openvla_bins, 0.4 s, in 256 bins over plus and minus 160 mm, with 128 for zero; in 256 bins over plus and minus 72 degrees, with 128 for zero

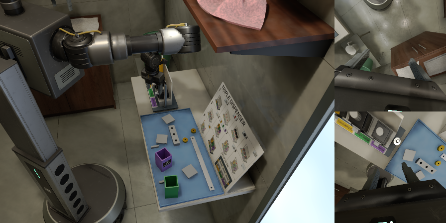R -66 -117 1383, 4 63 78, 85 38 -35, 62. L -598 -600 1514, -1 69 72, -88 -34 32, 110. Camera 1941, 1 -69 -72

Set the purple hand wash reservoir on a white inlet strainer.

138 178 91 126 106 108 144 128 128 128 128 128 128 255
